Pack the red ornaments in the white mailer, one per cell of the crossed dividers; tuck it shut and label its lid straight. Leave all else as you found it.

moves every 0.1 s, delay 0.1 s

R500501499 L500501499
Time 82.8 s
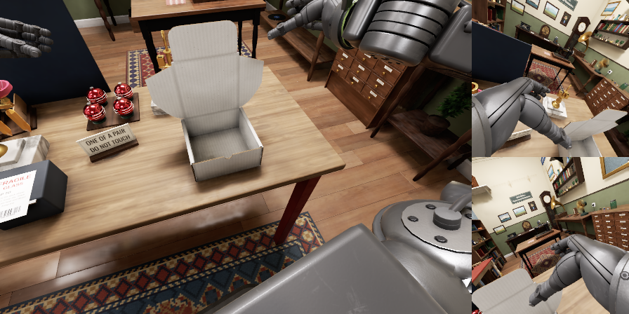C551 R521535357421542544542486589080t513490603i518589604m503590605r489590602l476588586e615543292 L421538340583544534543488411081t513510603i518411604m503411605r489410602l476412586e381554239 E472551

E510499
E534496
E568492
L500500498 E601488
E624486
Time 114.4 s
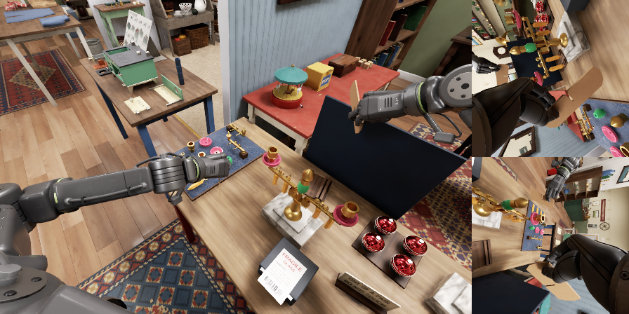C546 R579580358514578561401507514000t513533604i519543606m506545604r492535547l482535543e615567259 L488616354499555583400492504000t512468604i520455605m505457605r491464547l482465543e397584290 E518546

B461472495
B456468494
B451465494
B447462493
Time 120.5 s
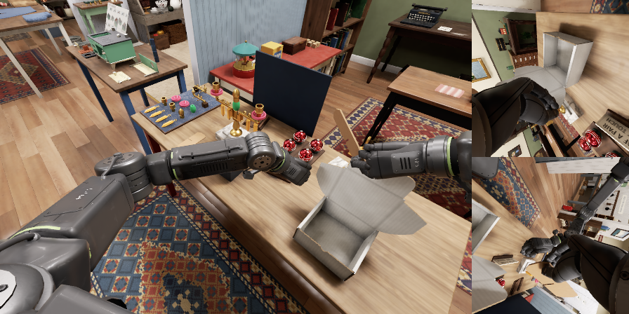C546 R566586323496559580405523478000t513532604i520543605m505545605r491536547l482535543e626571231 L546622352537563569426475562000t513466604i519456605m505459605r491465551l482466546e442588319 E518546

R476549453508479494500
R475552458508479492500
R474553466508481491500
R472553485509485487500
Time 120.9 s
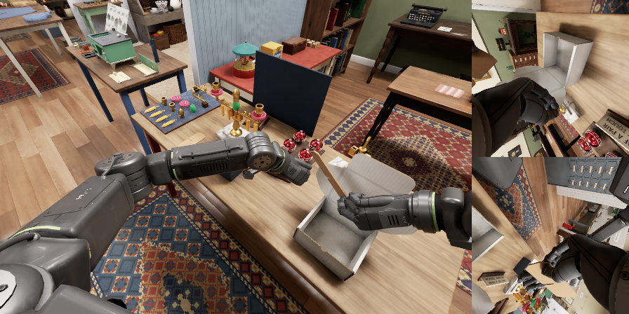C546 R559599310482553583413531462000t513532604i520543605m505545605r491536547l482535543e627573223 L546622352537563569426475562000t513466604i519456605m505459605r491465551l482466546e442588319 E518546

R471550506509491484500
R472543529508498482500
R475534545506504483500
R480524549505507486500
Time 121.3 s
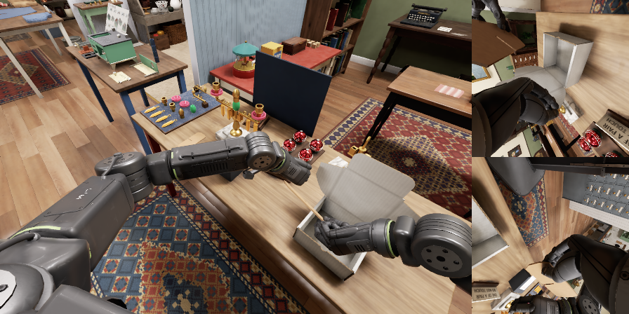C546 R550616309479548585425548455000t513532604i520543605m505545605r491536547l482535543e623582228 L546622352537563569426475562000t513466604i519456605m505459605r491465551l482466546e442588319 E518546

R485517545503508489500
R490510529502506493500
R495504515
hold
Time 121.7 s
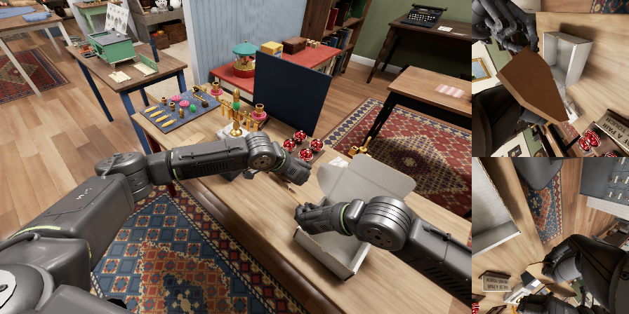C546 R545622323492546588430560462000t513532604i520543605m505545605r491536547l482535543e615592242 L546622352537563569426475562000t513466604i519456605m505459605r491465551l482466546e443588318 E518546

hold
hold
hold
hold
